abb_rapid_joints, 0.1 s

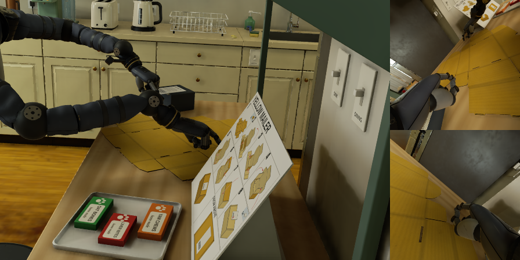R joints 59 14 -49 57 22 -49 31, 784 -128 885, 27 3 -96, 96 9 27, 0, tips 33 78 94, 29 110 121, 6 40 64, -10 38 59, -22 37 54. L joints 67 65 -77 102 75 -36 6, 585 264 916, 16 -11 -98, -83 53 -19, 0, tips 33 -78 94, 29 -110 121, 6 -40 64, -10 -37 59, -22 -37 55. Torso joints 679. Base. Camera 752 -1355 1425, 1 94 -35, 100 1 5
T_ROB_R: MoveAbsJ [58.6,14.3,-48.7,56.7,22.3,-48.8,31.4], vmax, fine, tool0;
T_ROB_R: g_MoveTo 0.0;
T_ROB_R: Set_thumb [33.0,78.0,94.4];
T_ROB_R: Set_index [28.9,110.0,120.9];
T_ROB_R: Set_middle [5.6,40.2,63.6];
T_ROB_R: Set_ring [-9.8,37.8,58.7];
T_ROB_R: Set_little [-22.3,37.4,54.4];
T_ROB_L: MoveAbsJ [67.0,65.4,-77.1,102.0,74.8,-36.1,5.8], vmax, fine, tool0;
T_ROB_L: g_MoveTo 0.0;
T_ROB_L: Set_thumb [33.1,-78.3,94.2];
T_ROB_L: Set_index [28.8,-110.0,121.0];
T_ROB_L: Set_middle [5.7,-40.3,64.3];
T_ROB_L: Set_ring [-9.6,-37.3,58.8];
T_ROB_L: Set_little [-21.6,-37.3,54.6];
Set_torso [679.3];
Set_base [0.0,0.0,0.0];

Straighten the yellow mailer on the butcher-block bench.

T_ROB_R: MoveAbsJ [58.8,14.2,-48.7,56.8,22.3,-48.9,31.4], vmax, fine, tool0;
T_ROB_R: Set_thumb [32.6,77.7,94.6];
T_ROB_R: Set_index [28.9,109.8,121.0];
T_ROB_R: Set_ring [-9.9,37.8,58.7];
T_ROB_R: Set_little [-22.2,37.4,54.3];
T_ROB_L: MoveAbsJ [66.7,63.8,-79.8,97.3,77.4,-32.3,1.6], vmax, fine, tool0;
T_ROB_L: g_MoveTo 0.3;
T_ROB_L: Set_thumb [32.4,-77.9,94.1];
T_ROB_L: Set_index [28.8,-109.8,121.1];
T_ROB_L: Set_middle [5.7,-40.3,64.4];
T_ROB_L: Set_ring [-9.7,-37.4,58.8];
T_ROB_L: Set_little [-21.4,-37.3,54.5];
Set_torso [677.0];
